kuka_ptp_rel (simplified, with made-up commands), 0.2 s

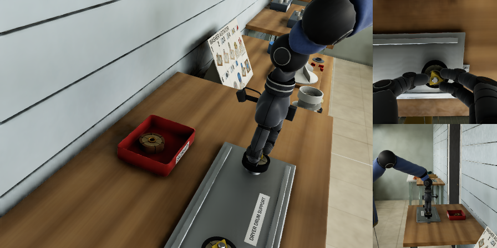R joints 130 18 -117 107 -66 32 -103, 700 1 59, 0 1 -100, 17 -98 0, 21, tips 0 -24 159, 15 20 160, -15 19 160. Torso joints 451. Camera 501 644 536, 46 -70 -54, -79 -61 13

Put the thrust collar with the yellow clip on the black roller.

PTP_REL {A1 -0.08, A2 -0.23, A3 0.42, A4 -0.23, A5 -0.79, A6 0.03, A7 3.35}
GRIP(34.7)
SET_thumb({thumb_x 0.0, thumb_y -4.3, thumb_z -0.1})
SET_index({index_x 0.0, index_y 6.6, index_z 0.0})
SET_middle({middle_x 0.0, middle_y 6.7, middle_z 0.0})
